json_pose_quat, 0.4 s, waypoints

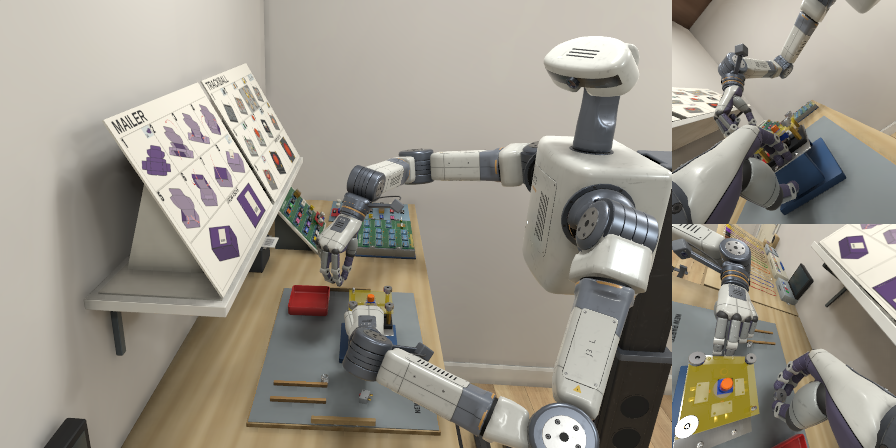R 538 -12 1016, 0 0 -100, 59 81 0, 12, tips 14 32 124, 24 59 125, 5 59 125, -10 43 56, -22 42 51. L 463 104 935, 4 -59 -81, -3 81 -59, 29, tips 15 -25 125, 24 -68 126, 6 -69 125, -10 -40 66, -21 -39 60. Base. Camera 471 1118 1579, 6 -93 -36, -100 -8 2
{"right": {"position": [0.538, -0.012, 1.016], "rotation": [0.002, -0.311, -0.950, -0.001], "gripper": 0.012, "thumb": [0.014, 0.032, 0.124], "index": [0.024, 0.059, 0.125], "middle": [0.005, 0.059, 0.125], "ring": [-0.010, 0.043, 0.056], "little": [-0.022, 0.042, 0.051]}, "left": {"position": [0.463, 0.104, 0.935], "rotation": [0.013, -0.018, 0.951, -0.310], "gripper": 0.029, "thumb": [0.015, -0.025, 0.125], "index": [0.024, -0.068, 0.126], "middle": [0.006, -0.069, 0.125], "ring": [-0.010, -0.040, 0.066], "little": [-0.021, -0.039, 0.060]}, "base": [0.000, 0.000, 0.000]}

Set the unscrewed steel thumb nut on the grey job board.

{"right": {"position": [0.571, -0.005, 0.935], "rotation": [0.001, -0.213, -0.977, 0.000], "gripper": 0.000, "thumb": [0.015, 0.042, 0.121], "index": [0.023, 0.053, 0.123], "middle": [0.005, 0.055, 0.123], "little": [-0.021, 0.042, 0.051]}, "left": {"position": [0.462, 0.105, 0.923], "rotation": [0.006, -0.018, 0.954, -0.298], "gripper": 0.013, "middle": [0.006, -0.056, 0.122], "ring": [-0.010, -0.040, 0.067], "little": [-0.021, -0.039, 0.059]}}
